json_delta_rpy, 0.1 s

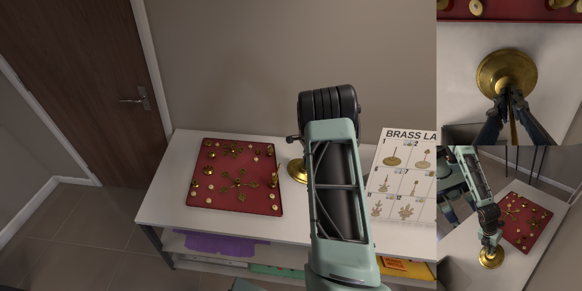R 672 -4 68, 14 -22 -96, 87 50 1, 8. Camera -2 167 727, 66 27 -70, 38 -93 0

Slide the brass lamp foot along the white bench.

{"arm": {"position": {"x": -11.2, "y": -3.1, "z": -0.2}, "rotation": {"roll": 0.2, "pitch": -0.1, "yaw": 0.1}, "grip": 0.00}}
